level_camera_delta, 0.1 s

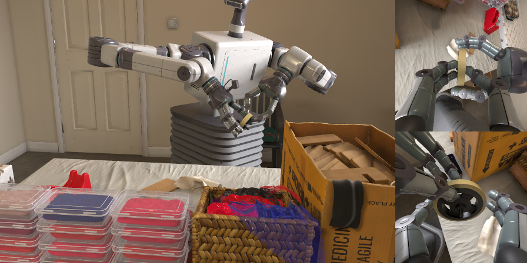R 149 319 1167, 62 72 -30, -46 2 -89, 100, tips 0 -59 146, 12 58 147, -12 57 147. L 173 284 1173, -63 71 -32, -77 -55 32, 11, tips 0 15 145, 12 -13 146, -12 -13 147. Camera 504, 0 28 96, 100 -1 0

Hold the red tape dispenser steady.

R475490510500500500501t500500500i500500500m500500500 L500500500500500500489t500482492i500514494m500515494
